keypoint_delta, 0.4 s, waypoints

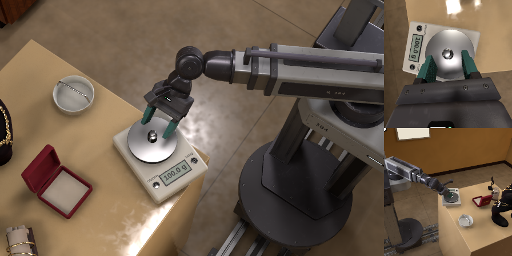R 22 1429 659, -38 72 -57, -83 1 56, 54. Camera 1527, 7 91 42, 100 -7 0

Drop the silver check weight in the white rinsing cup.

R488498482495491493495491493
